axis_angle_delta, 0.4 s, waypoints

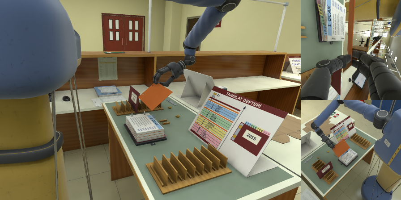R 453 -567 1057, -23 82 -52, -15 50 85, 0, tips 0 -9 175, 15 9 178, -15 9 177. Base. Camera -664 -378 1333, 94 -12 -33, -12 -99 3

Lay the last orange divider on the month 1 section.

position: -5.3 4.1 -10.0; rotation: 0.95 0.32 -0.01 20.1; thumb: 0.0 2.1 -1.1; index: 0.0 -1.8 -0.9; middle: 0.0 -1.7 -0.9
base: 0.0 0.0 0.0
